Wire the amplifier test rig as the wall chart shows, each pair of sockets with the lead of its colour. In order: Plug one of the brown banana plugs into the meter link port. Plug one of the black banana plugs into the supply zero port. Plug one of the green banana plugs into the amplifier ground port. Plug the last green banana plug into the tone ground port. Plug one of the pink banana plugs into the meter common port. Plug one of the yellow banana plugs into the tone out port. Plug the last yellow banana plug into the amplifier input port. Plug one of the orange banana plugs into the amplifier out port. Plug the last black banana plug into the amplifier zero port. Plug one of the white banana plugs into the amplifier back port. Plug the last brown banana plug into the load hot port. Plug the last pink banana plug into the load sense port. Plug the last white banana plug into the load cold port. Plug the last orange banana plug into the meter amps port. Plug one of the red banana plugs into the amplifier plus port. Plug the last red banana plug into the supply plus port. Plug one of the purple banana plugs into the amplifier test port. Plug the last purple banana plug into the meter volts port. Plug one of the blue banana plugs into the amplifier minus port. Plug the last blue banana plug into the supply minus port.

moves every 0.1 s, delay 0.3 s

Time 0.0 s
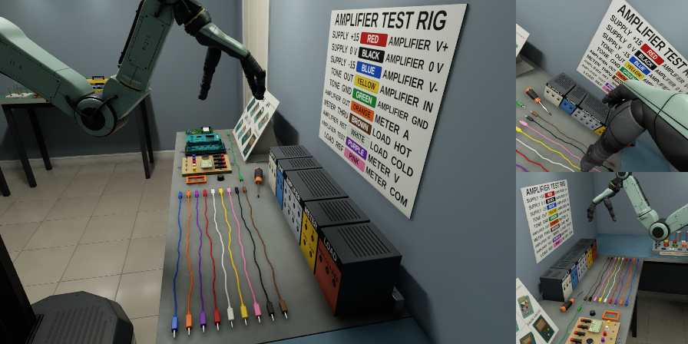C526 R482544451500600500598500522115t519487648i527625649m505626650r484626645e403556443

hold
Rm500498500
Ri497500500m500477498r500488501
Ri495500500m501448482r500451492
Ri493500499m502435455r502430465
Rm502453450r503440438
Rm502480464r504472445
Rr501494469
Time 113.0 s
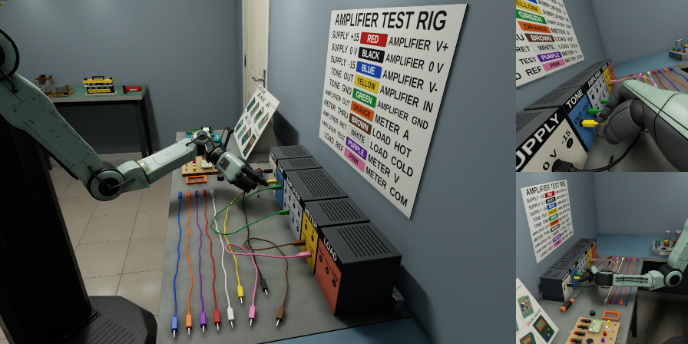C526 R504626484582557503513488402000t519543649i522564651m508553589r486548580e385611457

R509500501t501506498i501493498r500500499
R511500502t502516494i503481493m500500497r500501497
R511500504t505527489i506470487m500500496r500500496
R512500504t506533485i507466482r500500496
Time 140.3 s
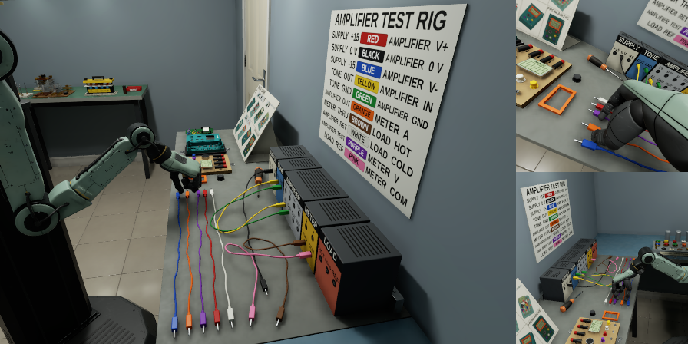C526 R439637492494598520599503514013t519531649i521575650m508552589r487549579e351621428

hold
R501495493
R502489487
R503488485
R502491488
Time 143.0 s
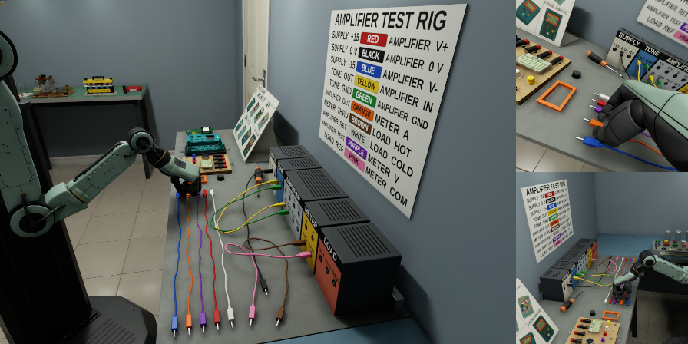C526 R439641492495598520599502512004t520540648i521573650m508552590r487549579e349621427

Rt500499500i501492499
R499503500500500501500t500503499i501493498m500500499
Rt501511496i502487495m500500497r500500497
Rt502519494i503482493m500499496r500500496
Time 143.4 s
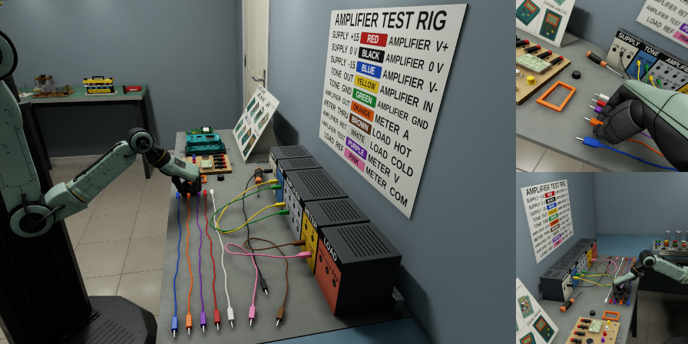C526 R439641492495598520599502512000t520543649i522571651m508552590r487549579e349621427

Rt502520493i503481492m500500496
Rm500500496r500500497
Rt502518494i503480493m500500496r500500497
R499502500m500500496r500500497
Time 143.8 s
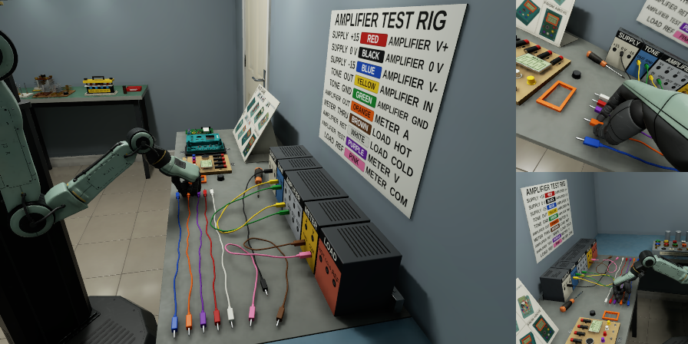C526 R439641492495598520599502511000t520543648i522569651m508552587r487549576e349621427

Rm500500496r500501497
Rm500500496r500501497
R501494499500503500500
R505480496501509500500i503481492m500501497r500501497
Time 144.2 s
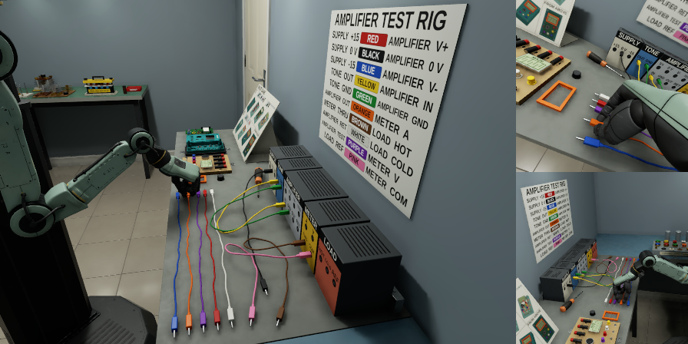C526 R439641492495598520599502512000t519544648i522569651m508552582r487549573e349621427

R512468491502513500500t503516495i502484494r500501497
R520464485502516499500t503514496i502486495m500501498
R527467480502518498500t503516495i503484494r500501499
R531472477502519498500t503518493i503482493
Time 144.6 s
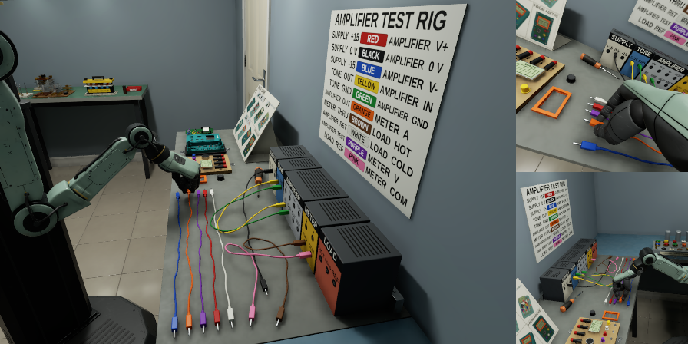C526 R440635491497598522600502503000t519543648i522568651m508553578r487550569e350621428

R533477475502519498500t503519493i503481493
R533481474501519498500
R533484473501519498500
R533487473501519498500
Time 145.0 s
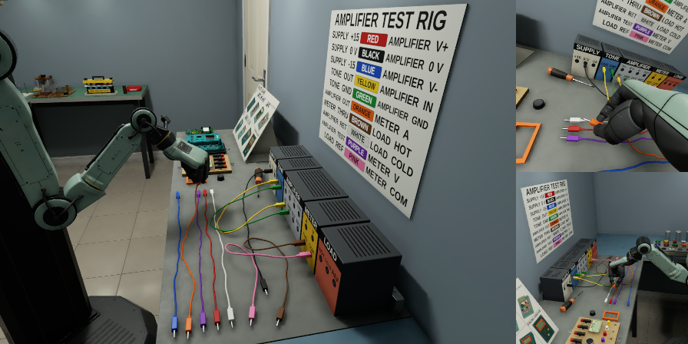C526 R453621482506596526597500475000t520543648i522568651m508554576r487551568e360621434

R533491473500519498500
R533494473500519499500
R532497473500519499500
R531500473500519499500
